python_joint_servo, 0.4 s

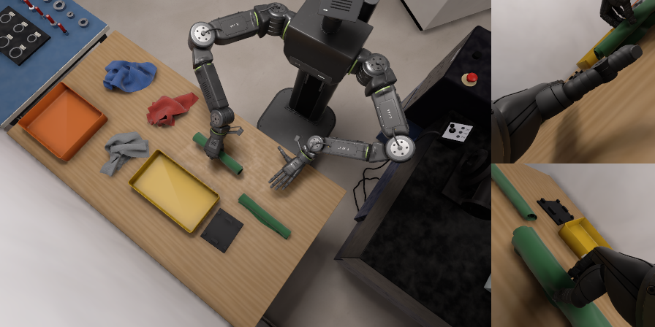R joints 103 37 -118 96 -118 49 -112, 608 -142 880, 0 0 -100, 99 12 0, 22, tips 21 9 105, 19 45 106, 3 42 107, -11 40 102, -23 40 92. L joints 86 51 -116 123 1 -55 99, 527 129 841, 40 -11 -91, -88 23 -41, 81, tips 103 -3 28, 23 -122 80, 4 -129 85, -15 -122 82, -34 -104 71. Torso joints 649. Base. Camera 874 176 2095, -24 -16 -96, -55 84 0
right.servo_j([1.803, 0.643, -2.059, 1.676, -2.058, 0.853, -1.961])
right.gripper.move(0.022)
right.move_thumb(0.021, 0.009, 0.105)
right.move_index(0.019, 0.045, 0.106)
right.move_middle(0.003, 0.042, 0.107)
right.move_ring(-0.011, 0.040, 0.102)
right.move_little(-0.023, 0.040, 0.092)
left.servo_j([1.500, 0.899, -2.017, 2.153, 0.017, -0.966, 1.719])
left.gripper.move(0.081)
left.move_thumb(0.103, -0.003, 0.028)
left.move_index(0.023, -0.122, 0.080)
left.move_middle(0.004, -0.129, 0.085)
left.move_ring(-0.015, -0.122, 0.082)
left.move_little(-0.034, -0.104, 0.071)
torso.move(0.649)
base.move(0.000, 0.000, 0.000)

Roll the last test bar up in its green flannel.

right.servo_j([1.787, 0.692, -2.077, 1.825, -2.169, 0.892, -1.829])
right.gripper.move(0.007)
right.move_thumb(0.018, 0.060, 0.084)
right.move_index(0.014, 0.018, 0.092)
right.move_middle(0.005, 0.028, 0.098)
right.move_ring(-0.009, 0.035, 0.100)
left.servo_j([1.500, 0.899, -2.017, 2.154, 0.016, -0.967, 1.720])
left.move_index(0.023, -0.122, 0.079)
left.move_middle(0.003, -0.129, 0.086)
left.move_little(-0.034, -0.103, 0.072)
